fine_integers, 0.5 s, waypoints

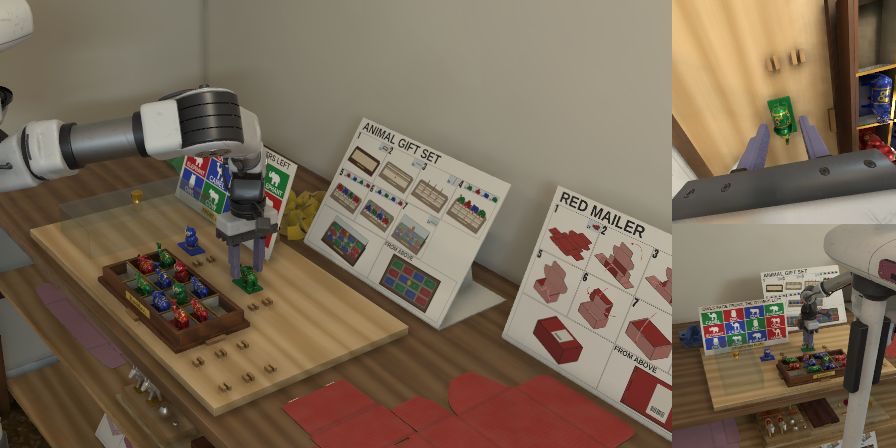R 709 -110 56, 0 0 -100, -97 23 0, 41. Base. Camera -390 -1162 913, 71 54 -44, 63 -78 5
70908,-10967,5633,19529,-24563,-12,4149,0,0,0

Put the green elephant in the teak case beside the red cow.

70908,-10967,5833,19531,-24565,-8,149,34,37,2
